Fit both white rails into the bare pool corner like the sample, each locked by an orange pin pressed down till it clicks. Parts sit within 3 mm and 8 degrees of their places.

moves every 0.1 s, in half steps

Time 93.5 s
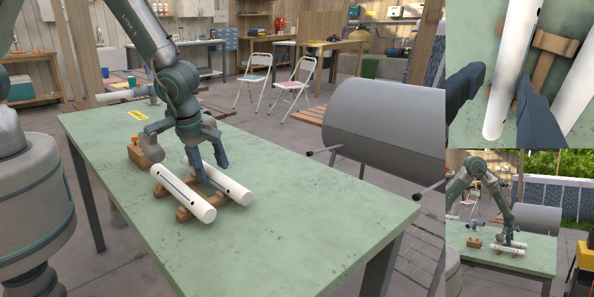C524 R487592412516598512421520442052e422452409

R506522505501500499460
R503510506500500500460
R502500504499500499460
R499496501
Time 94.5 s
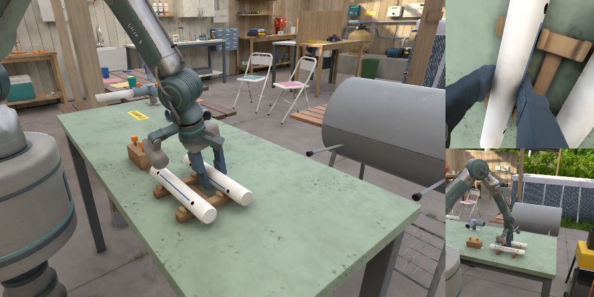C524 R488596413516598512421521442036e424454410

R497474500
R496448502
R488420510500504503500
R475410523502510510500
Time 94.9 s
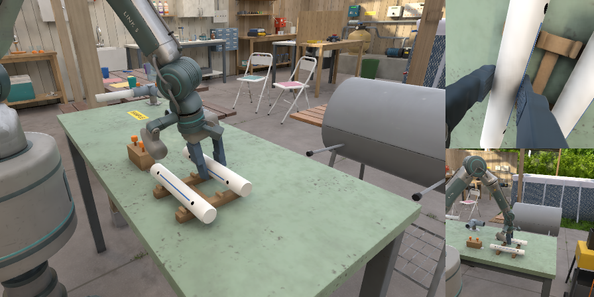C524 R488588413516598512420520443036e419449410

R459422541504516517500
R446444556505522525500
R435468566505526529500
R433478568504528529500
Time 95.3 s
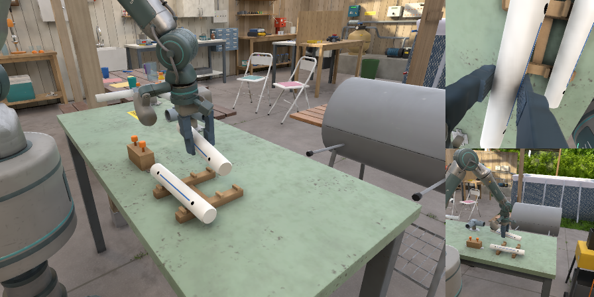C524 R478576424502599513411508455036e411443416

R433484568506528529500
R435484569506528529500
R434484569506528530500
R433482569506528531500
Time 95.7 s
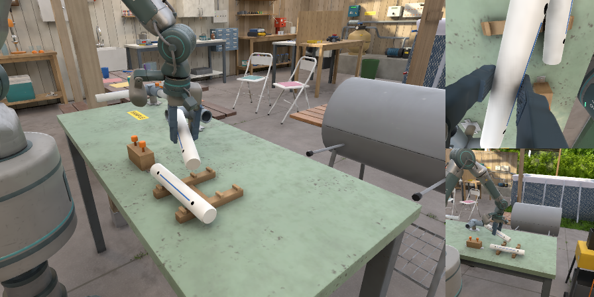C524 R467574435488598516404493472036e409442421

R435482570507528530500
R435482569508528529500
R436482569507528530500
R434482568506528530500
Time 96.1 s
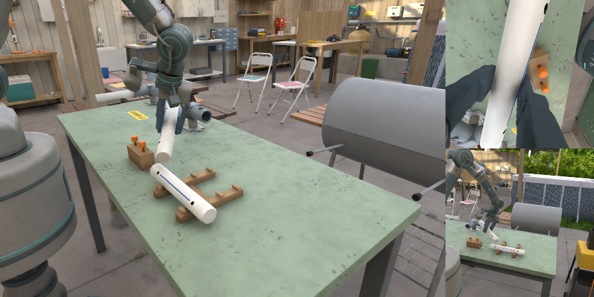C524 R454571449472593524404474490036e408442425

R436482570507528529500
R435482570508528529500
R435480570507528530500
R436480570506528531500
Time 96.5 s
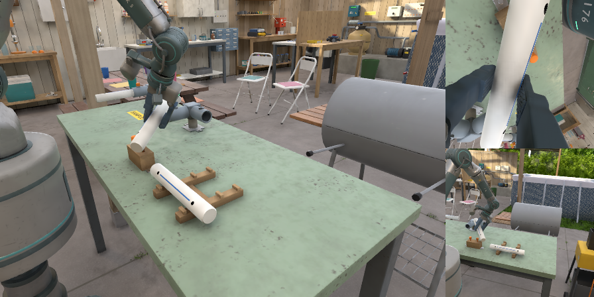C524 R440568464458584535413452509036e407441428

R438480572506528530500
R436482571507528531500
R437480570507528530500
R437480570506528529500
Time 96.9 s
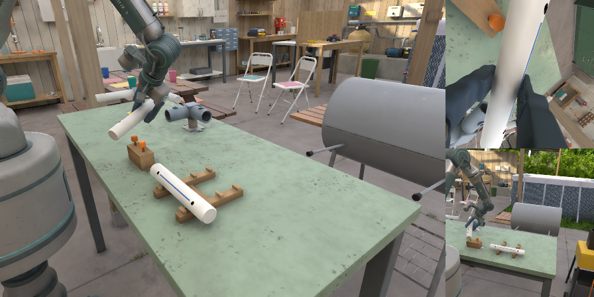C524 R428564478449572546427435522036e406442432

R440486570506528529500
R442494568507530530500
R452508563506530531500
R461522557506528529500
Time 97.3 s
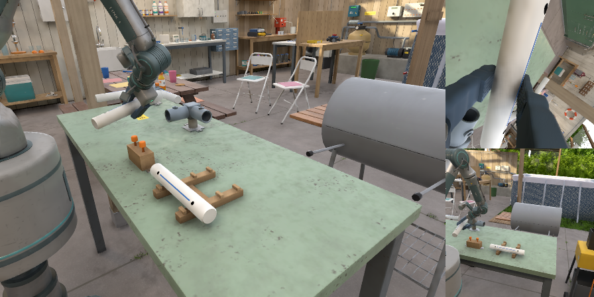C524 R417563492446560559448421532036e407443436

R474548550506528530500
R485566539506526527500
R495568526503522521500
R501554513501516513500
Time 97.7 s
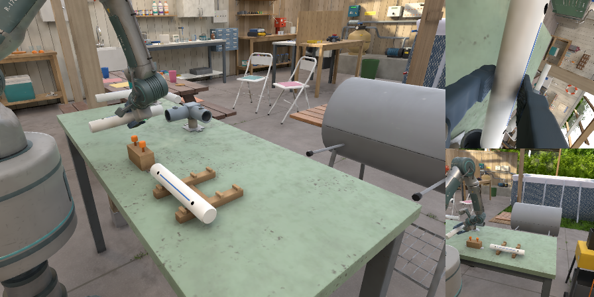C524 R414575500446547570469412536036e420455443

R501530504501508506500
R500512500
hold
hold
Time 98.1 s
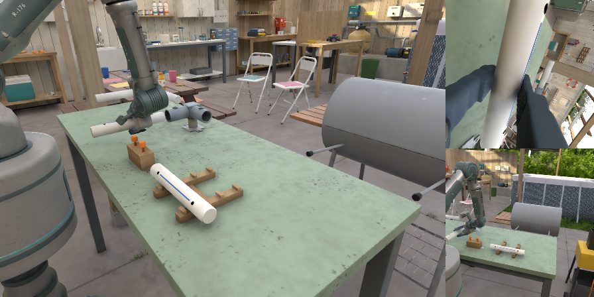C524 R414579501448545572473411537036e424459444

hold
R508496503498500500500
R517496506
R522496513
R524498517
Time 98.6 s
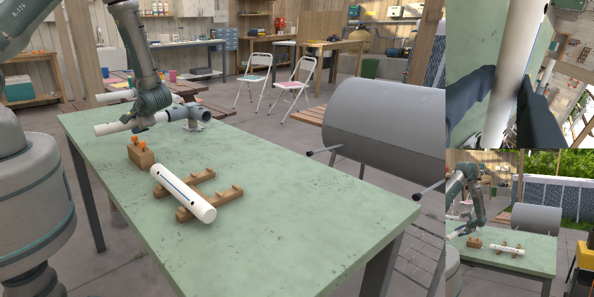C524 R417579502447546571473411538036e424459444

R529498522
R537496527
R546496535500500498500
R551496537
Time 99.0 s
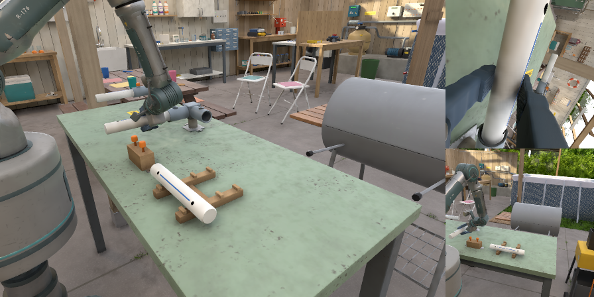C524 R425579508447546571473411537036e425462447

R546498533
R537496527
R525496520
R518496515
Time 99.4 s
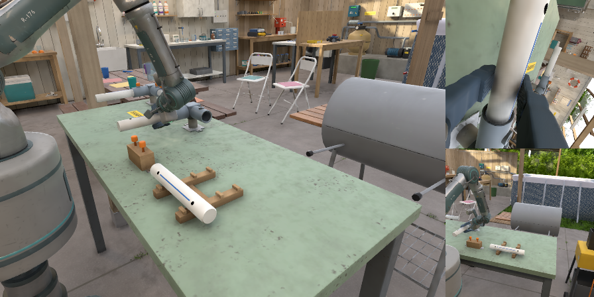C524 R433579513447546571473411537036e427465449

R509496507
R504496503
hold
hold
R504498503500500498516
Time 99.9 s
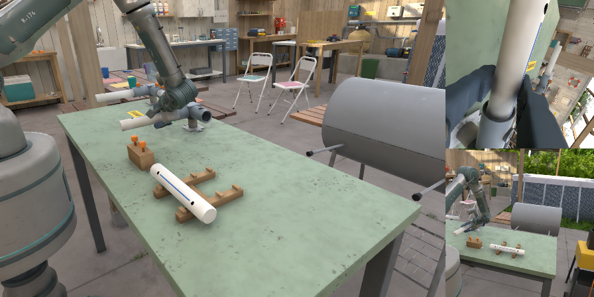C524 R434579514447546571473411537036e427466450

hold
hold
hold
R492494499
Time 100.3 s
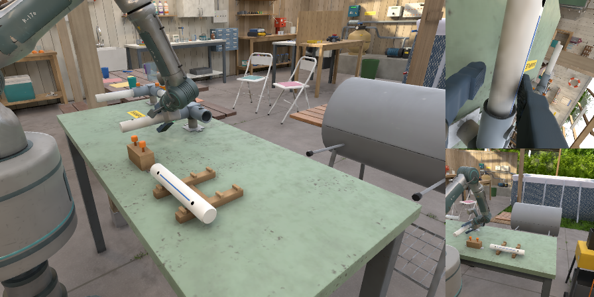C524 R435579515447546571472411537052e427466450

R490490501
R490488501
hold
hold
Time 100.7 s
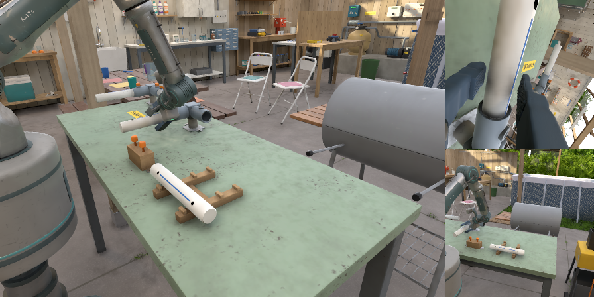C524 R434578515448547571472412537052e426464449

hold
R506490489494500497500
R513478478487500492500
R519456468482500487500
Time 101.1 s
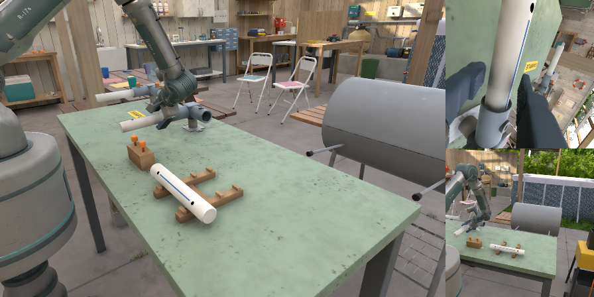C524 R436575512449552569469415542052e425461448

R519438468482500485500
R516426464480500485500
R511430457478500484481
R504448444475500481500
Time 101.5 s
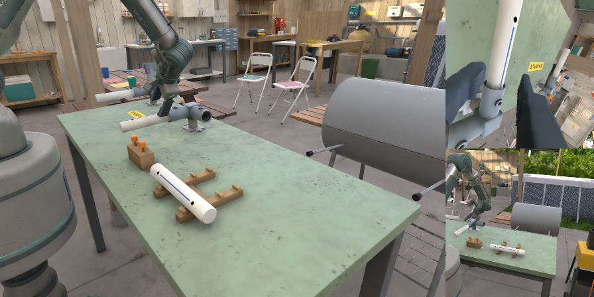C524 R439562504456566560461425554052e413448442

R500472429472500478500
R495492417470500477500
R494504414468500478500
R492510411469498477500
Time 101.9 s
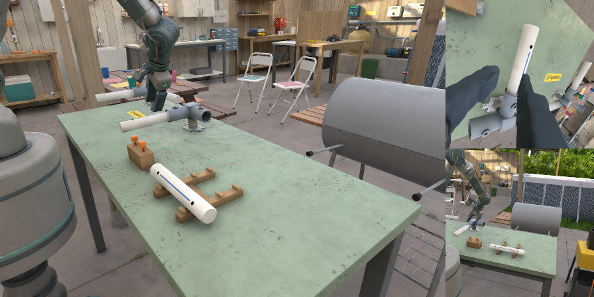C524 R439561490466581547452442566033e400439435

R492512412467498478500
R491512411468500477500
R492512412468500478500
R493512411468500477500
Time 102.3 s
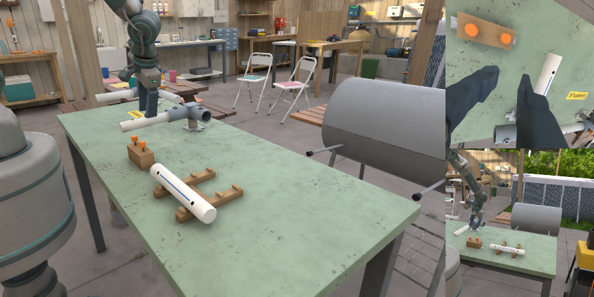C524 R437563470482595526444468577033e390433430

R494512410467498477500
R494512412467498477500
R493514419468500478500
R494522443475500483500
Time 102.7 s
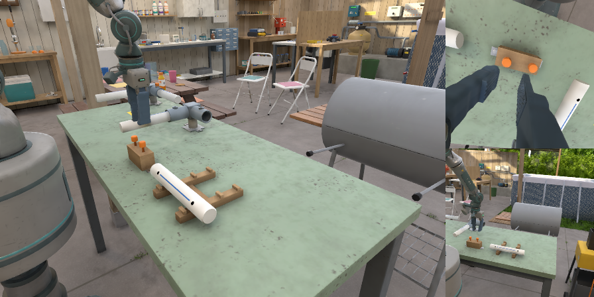C524 R437566454497600505441494581033e382430427

R496526469483500489500
R498520489
R498508496497500498500
hold
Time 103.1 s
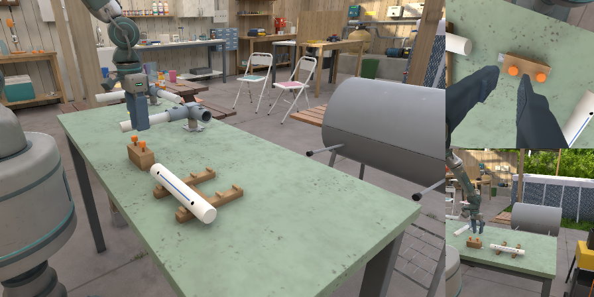C524 R437570451500600500441500581033e382430428

hold
hold
R498516499
R498534499
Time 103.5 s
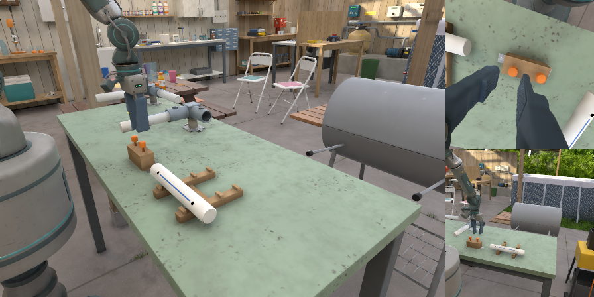C524 R437572451500600500441500581033e383431429

R500548500499500502500
R500548500
R500544500
R498538499
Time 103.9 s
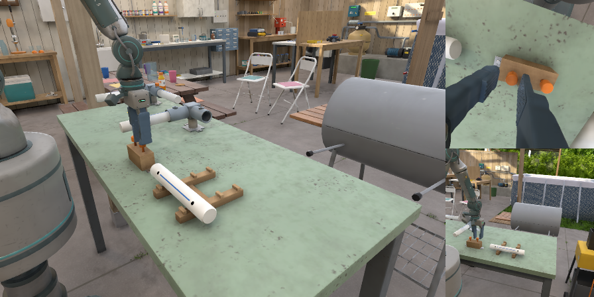C524 R437582451499600499441500581033e392435432

R500528497
R500520497501500498467
R501510496
hold
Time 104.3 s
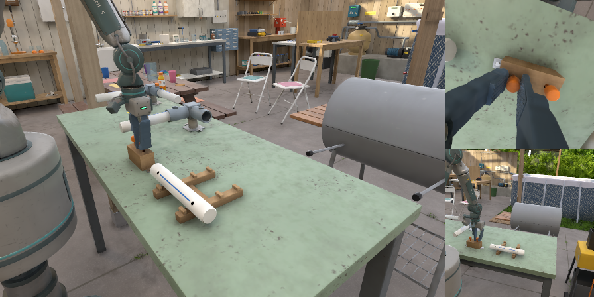C524 R438586450500600500441500581018e397437434

hold
hold
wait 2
R498478499
R498458499
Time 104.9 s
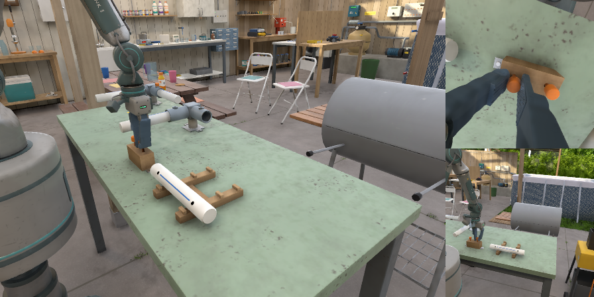C524 R438585450500600500441500581018e396436433

R498432499
R497416500
R500402510
R502404524
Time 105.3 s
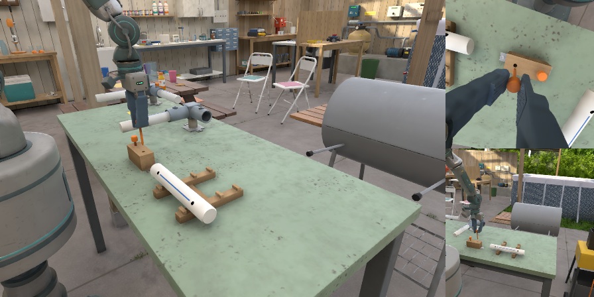C524 R438566452501600500441500581018e382430428

R510430557499500502500
R517460589
R521484610500500503500
R520490611
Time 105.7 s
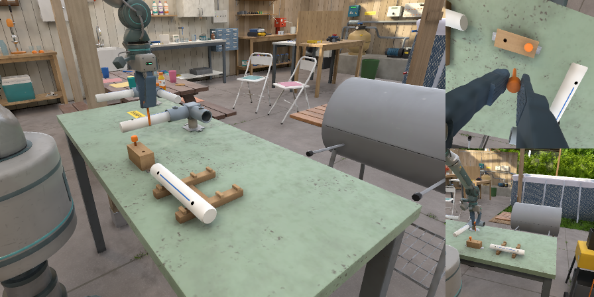C524 R442559469499600499441500581018e380430432

R518492610
R519492610504500501500
R520494611
R522494610
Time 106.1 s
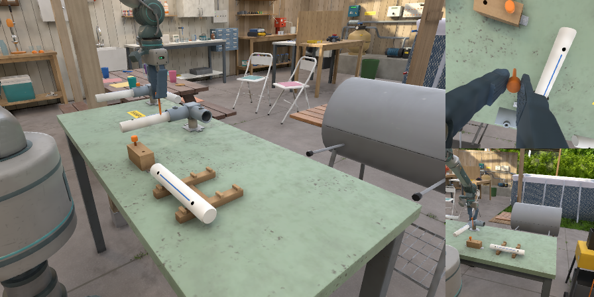C524 R446558491498600500441499581018e387435442

R521494611
R521492611504500501500
R521492608
R520494600
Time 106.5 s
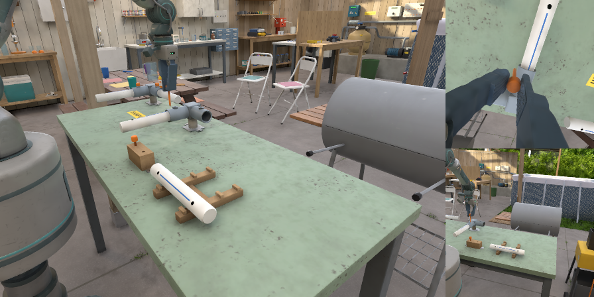C524 R450556513498600501441498581018e393441454

R515500576
R509506550
R505504521
R501500506
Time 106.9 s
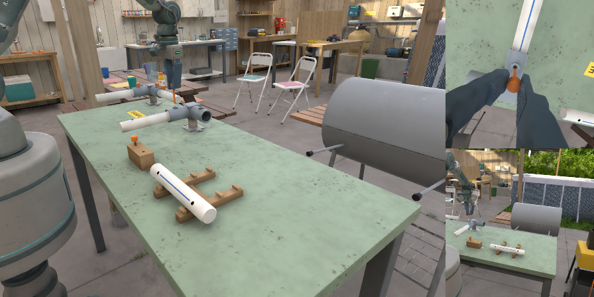C524 R452557523498600501441498581018e396446461

hold
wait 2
R500498497
R501498496
hold
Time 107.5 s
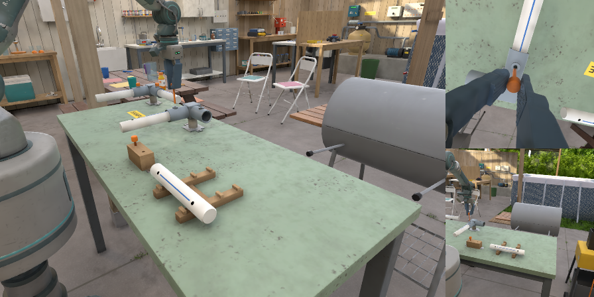C524 R452558522498600502441497581018e396446461

hold
hold
R497504498506500499500
R495510497508500499500
R495514497
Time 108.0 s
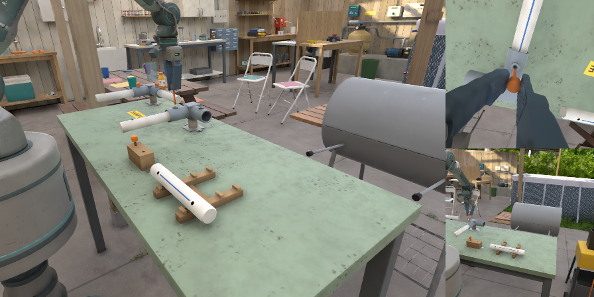C524 R452558522498600504441496581018e396446460

R497518498
R498524499
R499528497
R499536497
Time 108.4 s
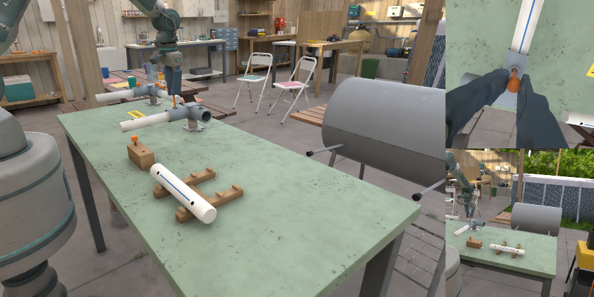C524 R452564522498600505441495581018e397447461

R498544499
R498544499
R498538499
R497532498
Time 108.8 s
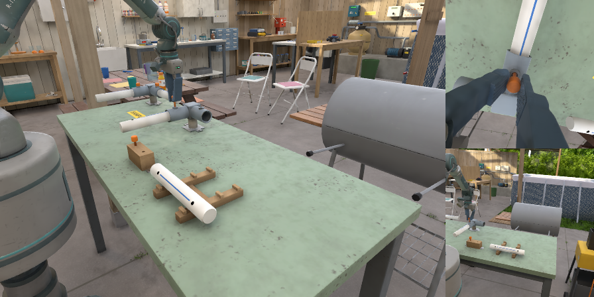C524 R452569522499600505441495581018e399450464

hold
hold
R497510498
hold
R497510498502500501515
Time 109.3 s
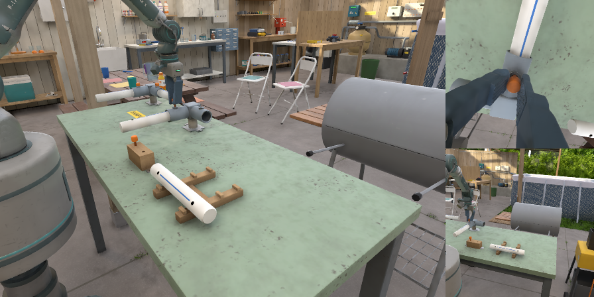C524 R452572522499600505441495581018e400450464

hold
hold
hold
hold
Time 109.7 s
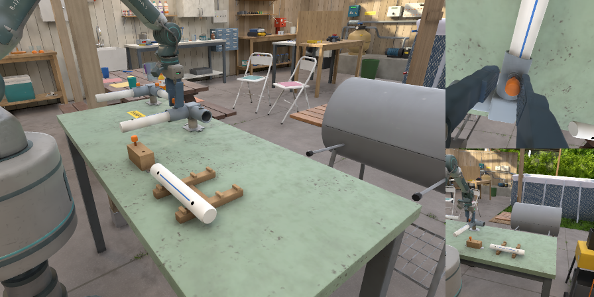C524 R452574522498600506441495581033e400451464

hold
R498482499
R497456501
R497444501
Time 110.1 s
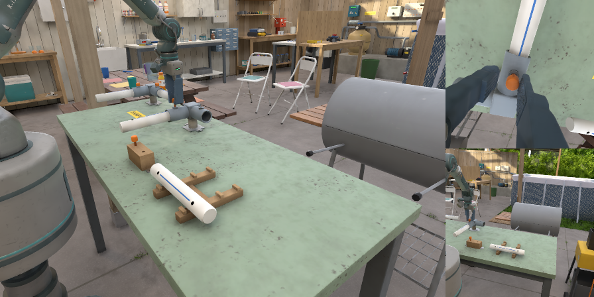C524 R452568523499600506441494581033e399449463

R501458496
R508484488
R516498480
R515512481
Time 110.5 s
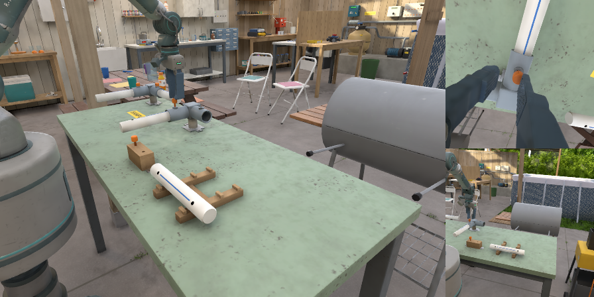C524 R454565520499600506441494581033e398447461

R506528487
R501536496
R499546497
R501540496
